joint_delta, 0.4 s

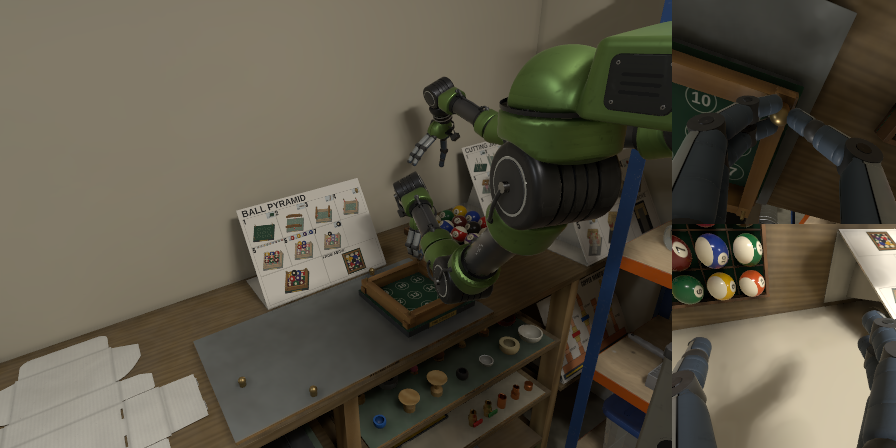R joints 0 72 37 -22 -96 -95, 831 -214 288, 16 31 -94, -10 95 30, 126, tips 0 -75 146, 12 74 147, -12 74 147. L joints -20 33 77 29 -87 127, 639 -24 86, 1 7 -100, 24 -97 -7, 5, tips 0 11 143, 12 -10 145, -12 -12 146. Torso joints 647. Base. Camera -251 716 741, 80 -42 -43, -49 -87 -8

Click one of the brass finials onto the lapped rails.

R500496511500494498500m500500500 L500499511500491505495t500482491i500513494m500517493 B500500500
